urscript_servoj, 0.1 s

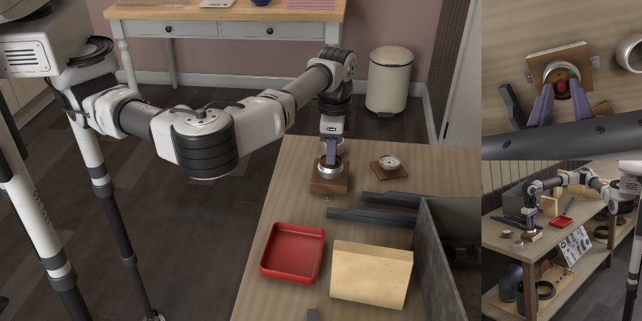R joints 48 97 -91 105 -84 87 -112, 735 39 878, 1 0 -100, 20 98 0, 23. Torso joints 591. Base. Camera 609 -795 1489, -8 80 -59, 100 5 -7
servoj([0.8384, 1.6880, -1.5854, 1.8271, -1.4656, 1.5205, -1.9584])
rq_move(201)
set_torso([0.591])
set_base([0.000, 0.000, 0.0000])

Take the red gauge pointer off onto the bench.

servoj([0.8384, 1.6893, -1.5839, 1.8268, -1.4640, 1.5216, -1.9587])
rq_move(254)
